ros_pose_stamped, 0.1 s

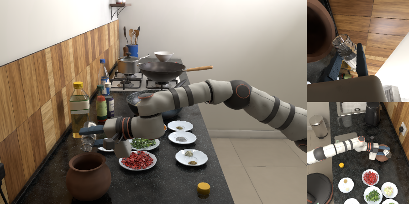R 553 -651 183, 56 -81 -20, 38 3 92, 42. Camera 933 41 550, -65 -68 -33, -72 69 0
pose: {position: {x: 0.5526, y: -0.6510, z: 0.1832}, orientation: {x: 0.690, y: 0.353, z: 0.083, w: 0.627}}
gripper: {position: 0.0421}

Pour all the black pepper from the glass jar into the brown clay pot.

pose: {position: {x: 0.5593, y: -0.6483, z: 0.1821}, orientation: {x: 0.656, y: 0.409, z: 0.052, w: 0.632}}
gripper: {position: 0.0340}
